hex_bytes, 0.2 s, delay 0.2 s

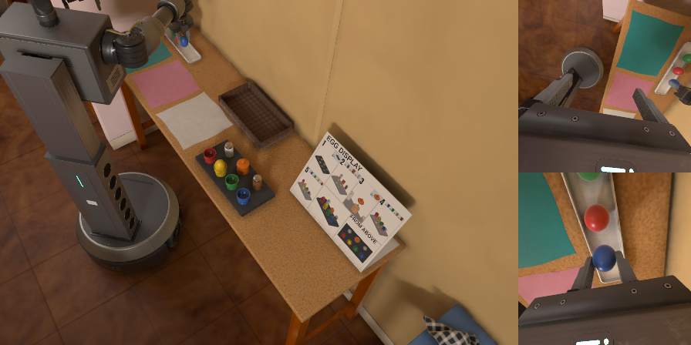R -361 1418 1806, 0 100 0, 84 0 53, 39. L -720 1136 1626, 0 100 0, 83 0 56, 110. Camera 1486, 1 82 58, 100 -1 0

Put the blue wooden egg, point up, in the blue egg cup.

64A80F764800800800AAE800800800800800800000
